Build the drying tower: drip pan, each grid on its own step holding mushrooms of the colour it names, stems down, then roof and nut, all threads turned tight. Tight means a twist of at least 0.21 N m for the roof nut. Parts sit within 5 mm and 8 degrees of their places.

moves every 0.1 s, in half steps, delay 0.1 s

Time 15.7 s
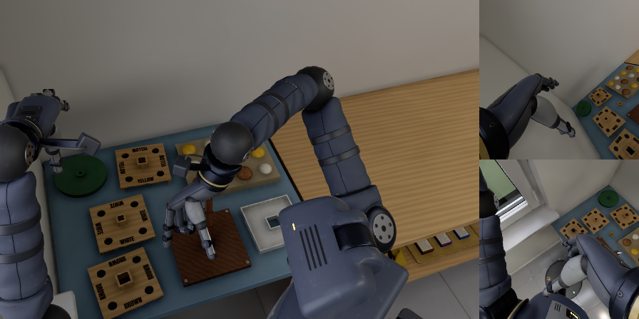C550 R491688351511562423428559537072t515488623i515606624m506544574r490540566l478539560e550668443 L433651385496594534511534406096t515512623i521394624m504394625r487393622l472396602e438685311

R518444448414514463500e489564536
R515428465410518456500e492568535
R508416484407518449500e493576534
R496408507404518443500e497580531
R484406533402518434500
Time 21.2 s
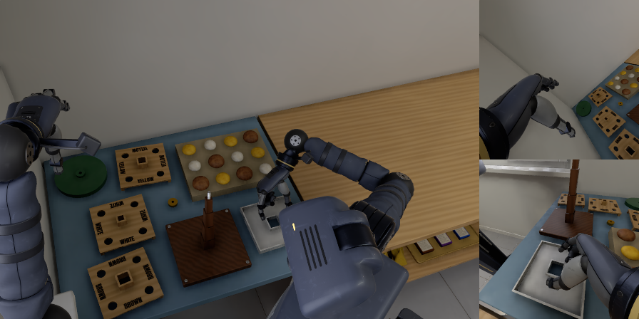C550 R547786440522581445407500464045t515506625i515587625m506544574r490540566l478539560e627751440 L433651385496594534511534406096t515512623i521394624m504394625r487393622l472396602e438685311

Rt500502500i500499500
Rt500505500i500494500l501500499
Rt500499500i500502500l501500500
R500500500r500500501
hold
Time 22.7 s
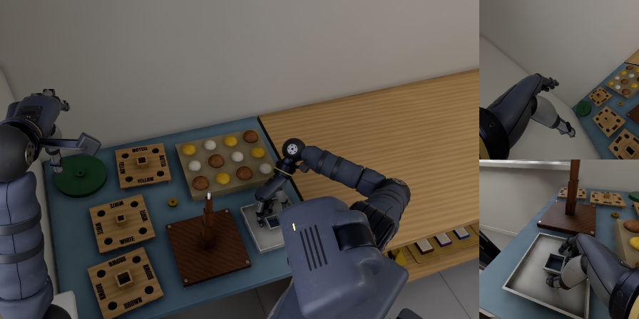C550 R546795440521581445407500464042t516508625i516585625m506544574r490541566l479539560e625755439 L433651385496594534511534406096t515512623i521394624m504394625r487393622l472396602e438685311

Rt498501500
Rt498504500i499496500
Rt498511500i499488500
hold
Rt498510500i499488500
Rt499509500i500488500
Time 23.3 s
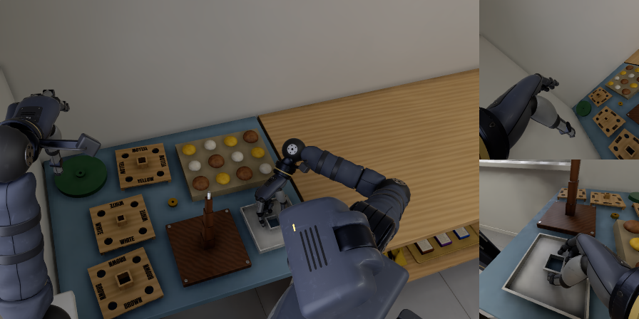C550 R546795440521581445407500464029t516516625i515576626m506544574r490541566l479539560e625755439 L433651385496594534511534407096t515512623i521394624m504394625r487393622l472396602e438685311

Rt499509500i500494500
Rt499497499
Rt499512497i501485496m500500499r500500498l500500499
Rt500525493i503472491m500500497r500500497l500500497
Rt502536489i505464486
Rm500500497r500500497l500500497
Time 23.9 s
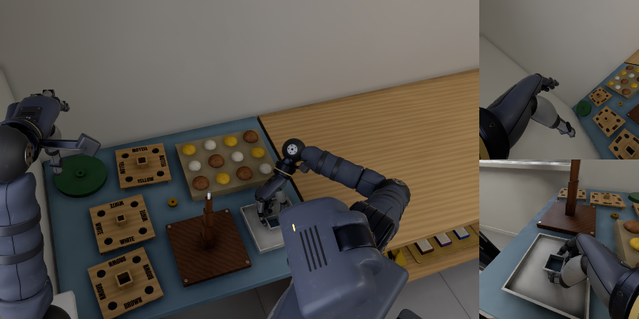C550 R546795440521581445407500464024t517519624i516571625m506544572r490541564l479540558e625755439 L433651385496594534511534407096t515512623i521394624m504394625r487393622l472396602e438685311

Rt502536489m500500497r500500497
Rm500500497l501501498
Rt503535489m500500497r500500497l501501498
hold
Rm500500497r499500497l500500498
R503502502
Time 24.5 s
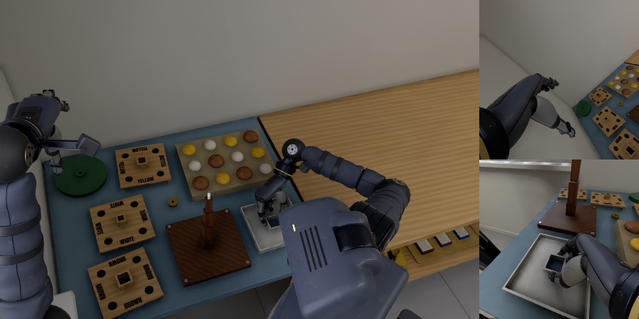C550 R546795439521581445407499463024t516519624i514571625m507544567r491540559l479541554e625755439 L433651385496594534511534407096t515512623i521394624m504394625r487393622l472396602e438685311

R503496502m500500497r500501498l500500498
R502480501
R498464499t502528492i505472491m500501498r500501498l500501498
R492446495t501520496i504480495m500501498
R485430493t500518496i503481495r499501499
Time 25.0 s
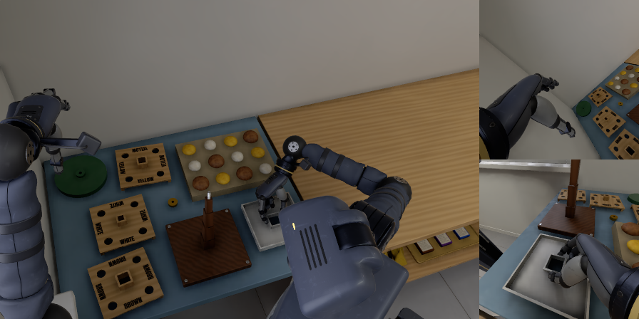C550 R546790440522581445407500464024t516519624i514571625m507544563r490541556l479541551e626753440 L433651385496594533511534406096t515512623i521394624m504394625r487393622l472396602e438685311

R476416490t501522495i503477494r499502500
R468408487t502526493i504474492
R465404485t503529492i505471490r500501500
R464402482t503532490i505468488
R464400482t504535488i504465486m500500501
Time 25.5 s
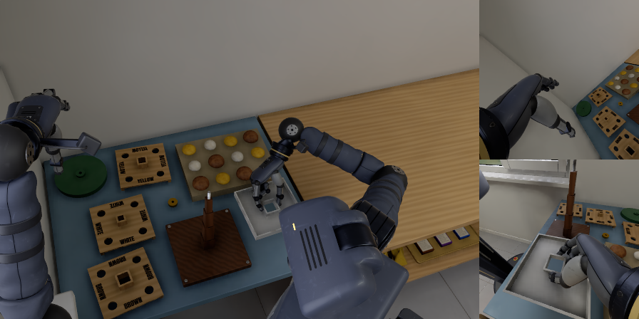C550 R538766436522581446407501464024t515519624i517571625m507545562r490543556l478542551e619747447 L433651385496594534511534406096t515512623i521394624m504394625r487393622l472396602e438685311

R464400482
R463400484t507534489i499464485
R461400483i503465486
R461402483
R459404482
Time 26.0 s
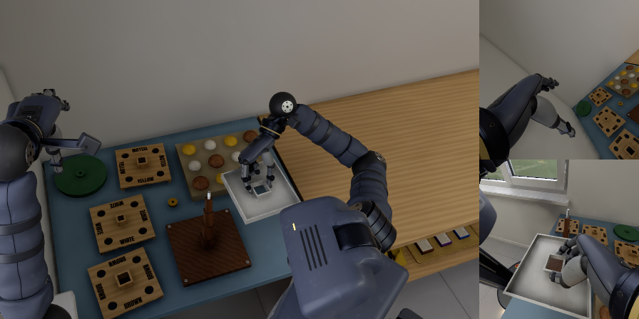C550 R528739432522581446407501464024t515519624i519571626m507545563r490543556l478542551e602743456 L433651385496594533511534406096t515512623i521394624m504394625r487393622l472396602e438685311

R453418478499502502500
R441438473t507535489i501465486
R427464466
R416484462
R417496463i506466487
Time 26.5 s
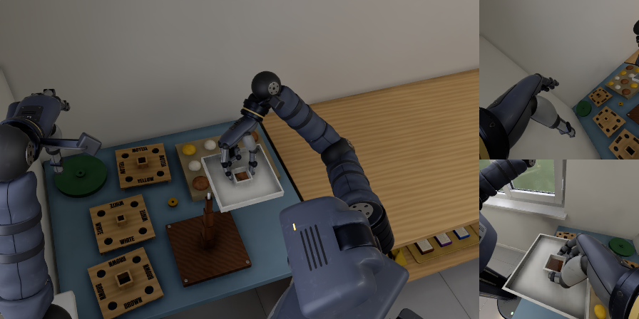C550 R512722424521581445407500464024t519519624i514571625m507545563r490543556l478542551e578738460 L433651385496594534511534406096t515512623i521394624m504394625r487393622l472396602e438685311

R427500466
R449502476t501535489i506467488
R470502484
R487500494
Rt499534489
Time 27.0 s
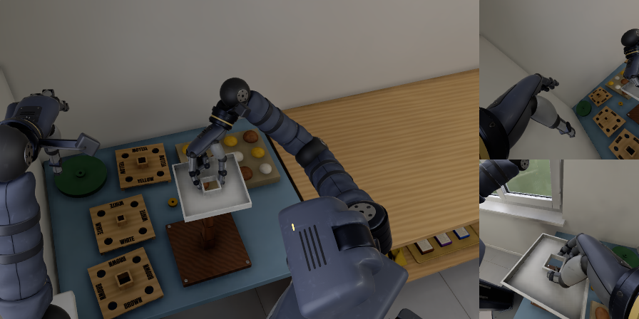C550 R496722417521581445407500464024t520519624i514571625m507545563r490543556l478542551e566738458 L433651385496594534511534406096t515512623i521394624m504394625r487393622l472396602e438685311

R500500500
hold
Rt500533490i506468488
R502502501498496503500
R502508501496492507500
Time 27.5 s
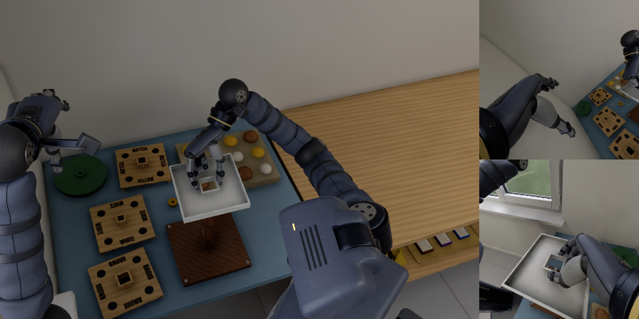C550 R496722417521581445407500464024t517519624i518571626m507545563r490543556l478542551e566738458 L433651385496594534511534406096t515512623i521394624m504394625r487393622l472396602e438685311

R502522501496488507500t503534489i501465486
R502536501499488506500t506534489
R500552500
R500562500t507535489
R500566500
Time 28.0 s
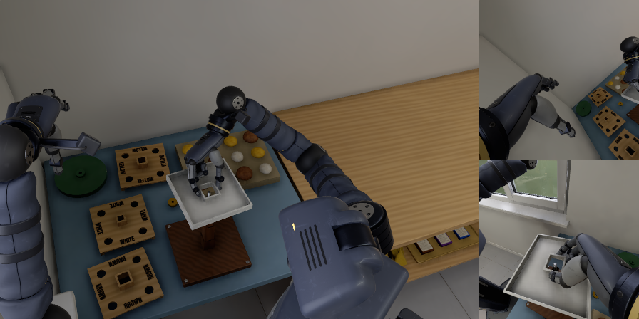C550 R496732418521581445410494457024t516519624i516571625m507545563r490543556l478542551e570746456 L433651385496594534511534406096t515512623i521394624m504394625r487393622l472396602e438685311

R502566501
R502566501
R500566500t502534489i505466487
R500566500
R500566500
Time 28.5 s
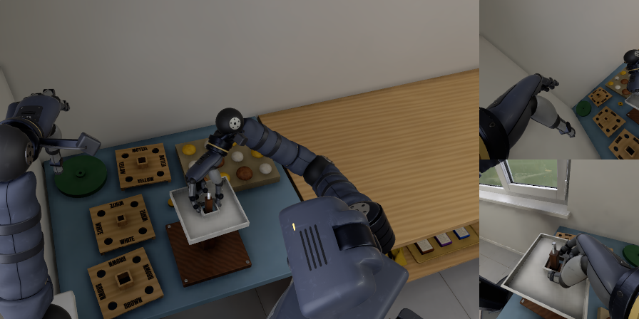C550 R496751418521581445410494457024t518519624i514571625m507545563r490543556l478542551e576754452 L433651385496594534511534406096t515512623i521394624m504394625r487393622l472396602e438685311

R500564500t501533490i506467488
R501564498
R501566498
R500564500
R500556500
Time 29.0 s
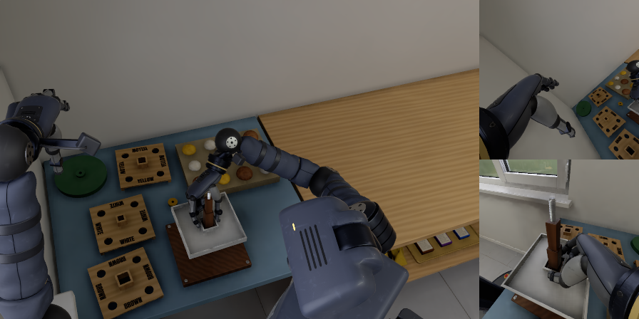C550 R497769418521581445410494457024t518519624i515571625m507545563r490543556l478542551e581761448 L433651385496594534511534406096t515512623i521394624m504394625r487393622l472396602e438685311

R500544500
R500528500
R500514500
R500506500t500532490i505468488
hold
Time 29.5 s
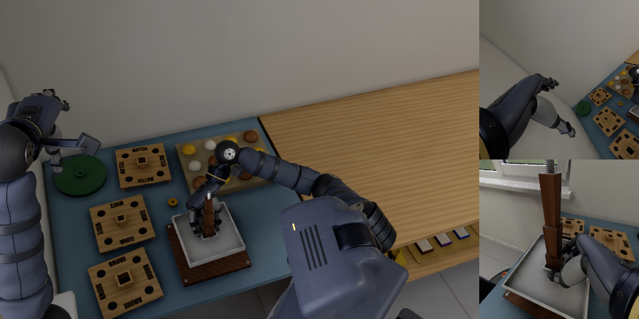C550 R497778418521581445410494457024t518519624i515571625m507545563r490543556l478542551e582763446 L433651385496594534511534406096t515512623i521394624m504394625r487393622l472396602e438685311

hold
hold
R501500498499506497500
R501504498499510494500
R501506498
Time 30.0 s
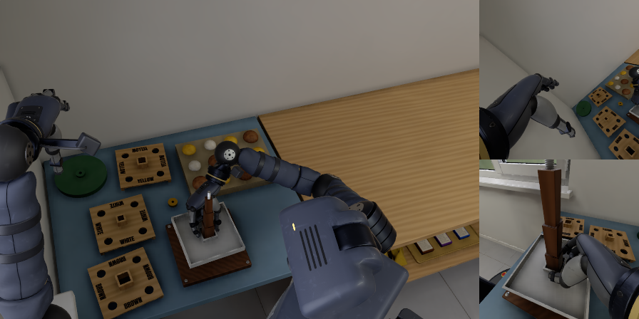C550 R497778418521580444409495460024t516519624i514571625m507545563r490543556l478542551e583763446 L433651385496594534511534406096t515512623i521394624m504394625r487393622l472396602e438685311

R500506500501502498500
R500506500
R500506500
hold
hold
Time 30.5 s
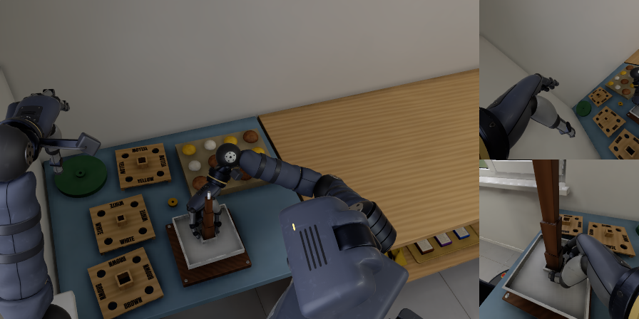C550 R497780418521580444408497461024t516519624i514571625m507545563r490543556l478542551e584764446 L433651385496594534511534406096t515512623i521394624m504394625r487393622l472396602e438685311

hold
R501508498
R501518498
R500530500
R500536500
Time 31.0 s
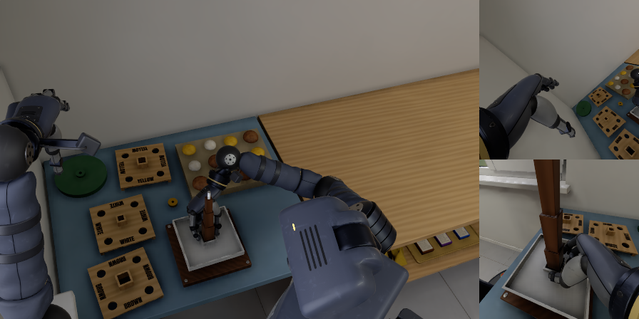C550 R497784417521580444408497461024t516519624i514571625m507545563r490543556l478542551e584765445 L433651385496594534511534406096t515512623i521394624m504394625r487393622l472396602e438685311

R500534500
R500526500
R500516500
R500508500
R500504500
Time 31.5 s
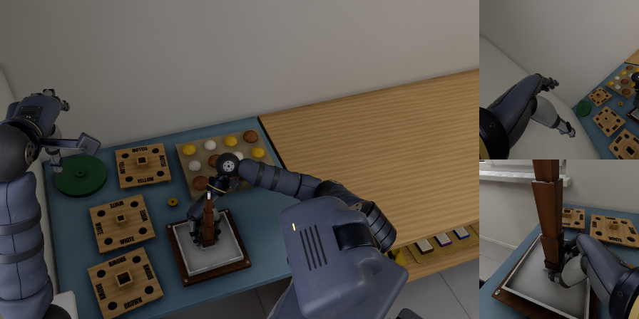C550 R497790418521580444408497461024t517519624i514571625m507545563r490543556l478542551e584767444 L433651385496594534511534406096t515512623i521394624m504394625r487393622l472396602e438685311

Rt500532490i506467488
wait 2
R500502500t499517497i503482496
R500500500t500501500i499500500
R500498500t500498500i500501500
Rt500498500i500502500
R501494503t500497500i500503500
R497486508t499494500i500507500m500499503r500499502l500499501
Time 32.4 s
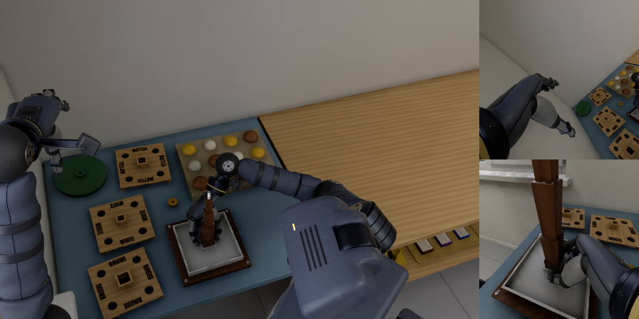C550 R496790418521580444408497461029t517516624i514574626m507545563r490543556l478542551e584767444 L433651385496594534511534406096t515512623i521394624m504394625r487393622l472396602e438685311

R494476517t499493500i501509500m500500506r500500504l500498505
R490466527t499495500m500500506r500499504l500499504
R488458535t499499500m500500506r500498506l500499503
R484452542m500499505r500498505l501499504
R479450553m500499504r500499504l501499504
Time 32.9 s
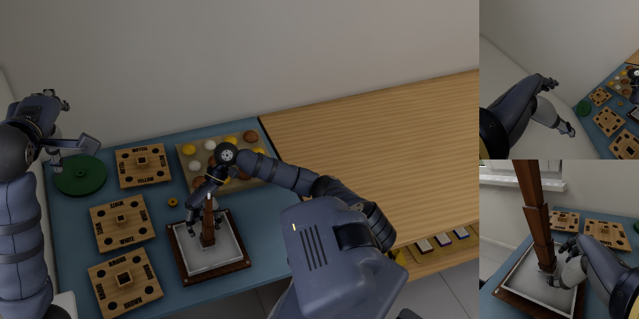C550 R494781425521580444408497461039t516510625i515583626m507544571r490541562l478539555e580762447 L433651385496594534511534406096t515512623i521394624m504394625r487393622l472396602e438685311

R474450561l501500503
R473454563r500500501
R477462559r500500501l500500501
R482472543
R489482526
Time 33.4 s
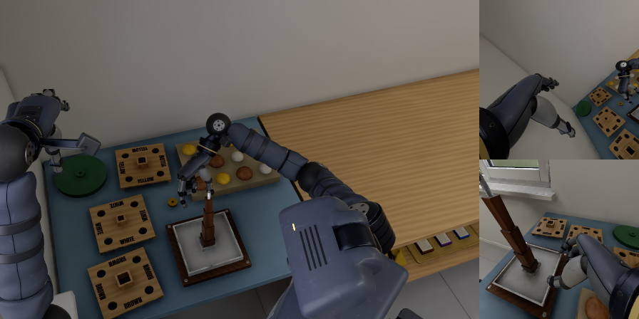C550 R488769441521580444408497461038t515510625i515583626m507543574r490540566l479539559e569754451 L433651385496594534511534406096t515512623i521394624m504394625r487393622l472396602e438685311

R495492511
hold
hold
hold
Rt500498500i501503500m499500504
Rt500491501i503511501m499502521
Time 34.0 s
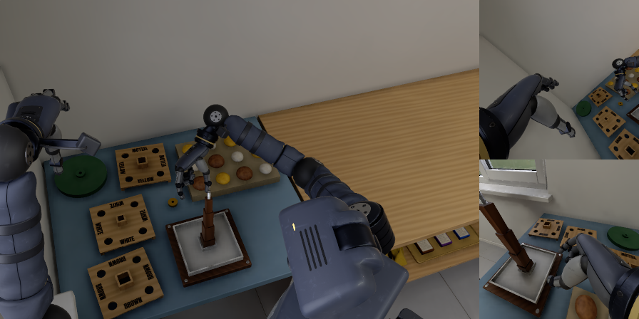C550 R487768443521580444408497461039t515510625i515584626m506543575r490540566l479539559e567753452 L433651385496594534511534406096t515512623i521394624m504394625r487393622l472396602e438685311

Rt500483500i505518500m498522542
Rt500482498i506517498m500555543
Rt500487498i506510498m501553527
Rm502536508
Rm501517500
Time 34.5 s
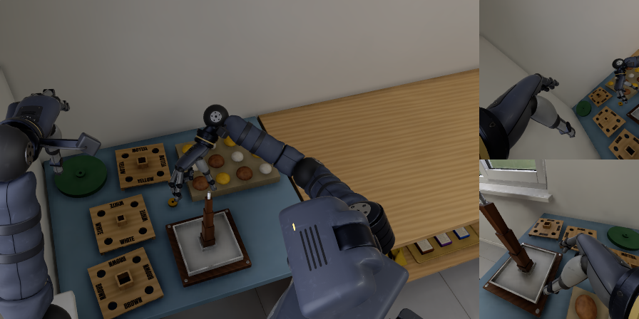C550 R487768443521580444408497461096t515488623i523604625m506598626r490540566l479539559e567753452 L433651385496594534511534406096t515512623i521394624m504394625r487393622l472396602e438685311

hold
hold
hold
R498496492500504500500t500509502i500496501m500496500
R493490481497508501500t500517502i500488501m500488500
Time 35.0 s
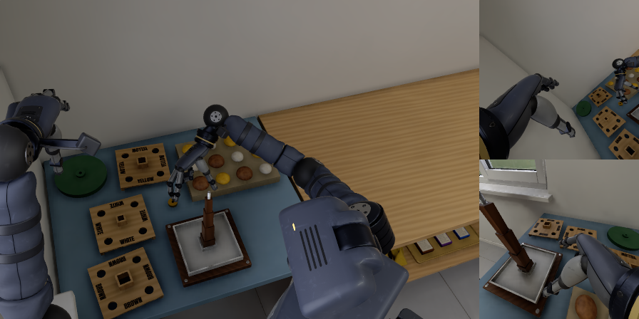C550 R486768442520580444407497462096t515490623i524604625m506606625r490540566l479539559e568753452 L433651385496594534511534406096t515512623i521394624m504394625r487393622l472396602e438685311

R487482464497516501500t500515501i500489500m500488500
R479472447500524500500t500510500i500492499m500488500
R474464432501530498500t500509499i500491499m500488500e517506499
R470460423501534498500t500505500i500495500m500489500e513504498
R468460419500534500500t500504500i500495500m500495500e504506498
